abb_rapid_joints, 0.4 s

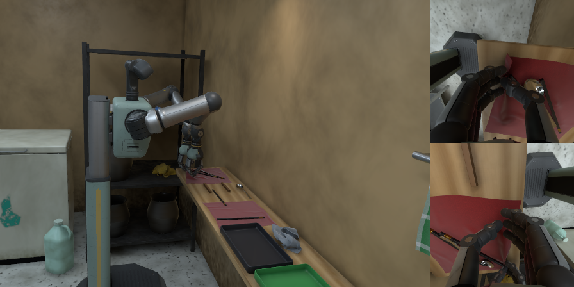R joints 112 7 -114 114 -61 14 14, 396 9 52, -4 0 -100, -100 -2 4, 0, tips 0 -8 145, 23 7 147, 0 8 147, -23 7 146. L joints 112 42 -124 130 -65 2 -6, 391 199 23, -3 -1 -100, 100 1 -3, 0, tips 0 6 143, 23 -2 144, 0 -11 147, -23 -2 144. Torso joints 708. Base. Camera -91 -1903 691, 29 93 -23, 96 -29 6
T_ROB_R: MoveAbsJ [112.4,7.3,-114.4,114.4,-60.9,13.8,14.4], vmax, fine, tool0;
T_ROB_R: g_MoveTo 0.0;
T_ROB_R: Set_thumb [0.0,-8.2,144.7];
T_ROB_R: Set_index [23.0,6.6,146.7];
T_ROB_R: Set_middle [0.0,8.4,147.3];
T_ROB_R: Set_ring [-23.0,6.9,146.3];
T_ROB_L: MoveAbsJ [111.9,42.1,-123.9,130.1,-65.3,2.2,-5.9], vmax, fine, tool0;
T_ROB_L: g_MoveTo 0.0;
T_ROB_L: Set_thumb [0.0,5.5,143.0];
T_ROB_L: Set_index [23.0,-2.0,143.7];
T_ROB_L: Set_middle [0.0,-10.9,146.9];
T_ROB_L: Set_ring [-23.0,-2.2,143.6];
Set_torso [707.7];
Set_base [0.0,0.0,0.0];

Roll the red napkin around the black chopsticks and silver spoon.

T_ROB_R: MoveAbsJ [115.2,8.8,-114.0,114.6,-61.1,16.7,13.2], vmax, fine, tool0;
T_ROB_R: g_MoveTo 20.7;
T_ROB_R: Set_thumb [0.0,-20.6,144.7];
T_ROB_R: Set_index [23.0,19.0,146.4];
T_ROB_R: Set_middle [0.0,19.4,146.4];
T_ROB_R: Set_ring [-23.0,19.0,146.3];
T_ROB_L: MoveAbsJ [111.8,42.1,-123.9,130.1,-65.3,2.1,-5.9], vmax, fine, tool0;
T_ROB_L: Set_thumb [0.0,-1.7,139.7];
T_ROB_L: Set_index [23.0,-1.8,143.6];
T_ROB_L: Set_middle [0.0,-2.6,144.1];
T_ROB_L: Set_ring [-23.0,-1.9,143.6];
Set_base [0.1,0.0,0.0];
